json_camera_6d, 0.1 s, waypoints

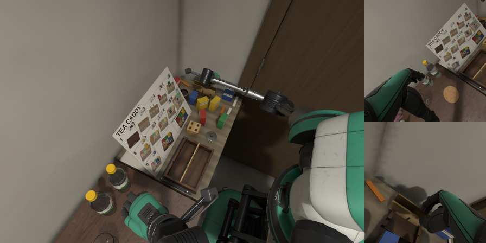R 148 -210 1090, 3 45 89, 43 -81 39, 12, tips 15 33 124, 24 60 126, 7 60 126, -10 40 66, -22 39 60. L -76 237 486, -4 57 82, 76 56 -35, 96, tips 15 12 123, 21 -106 124, 4 -106 125, -13 -107 122, -28 -104 102. Base. Camera 848, 4 -57 -82
{"right": {"position": [0.148, -0.210, 1.090], "rotation": [-0.900, -0.375, 0.222, 0.434, -0.810, 0.393], "gripper": 0.012, "thumb": [0.015, 0.033, 0.124], "index": [0.024, 0.060, 0.126], "middle": [0.007, 0.060, 0.126], "ring": [-0.010, 0.040, 0.066], "little": [-0.022, 0.039, 0.060]}, "left": {"position": [-0.076, 0.237, 0.486], "rotation": [0.653, -0.606, 0.454, 0.756, 0.556, -0.346], "gripper": 0.096, "thumb": [0.015, 0.012, 0.123], "index": [0.021, -0.106, 0.124], "middle": [0.004, -0.106, 0.125], "ring": [-0.013, -0.107, 0.122], "little": [-0.028, -0.104, 0.102]}, "base": [0.000, 0.000, 0.000]}

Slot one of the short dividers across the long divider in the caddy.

{"right": {"position": [0.147, -0.209, 1.090], "rotation": [-0.901, -0.374, 0.217, 0.432, -0.813, 0.392], "gripper": 0.013, "thumb": [0.015, 0.033, 0.124], "index": [0.024, 0.060, 0.126], "middle": [0.007, 0.060, 0.126], "ring": [-0.010, 0.040, 0.066], "little": [-0.021, 0.040, 0.059]}, "left": {"position": [-0.075, 0.237, 0.486], "rotation": [0.653, -0.606, 0.454, 0.756, 0.556, -0.346], "gripper": 0.096, "thumb": [0.015, 0.012, 0.123], "index": [0.021, -0.106, 0.124], "middle": [0.004, -0.106, 0.125], "ring": [-0.013, -0.107, 0.122], "little": [-0.028, -0.104, 0.102]}, "base": [0.000, 0.000, 0.000]}
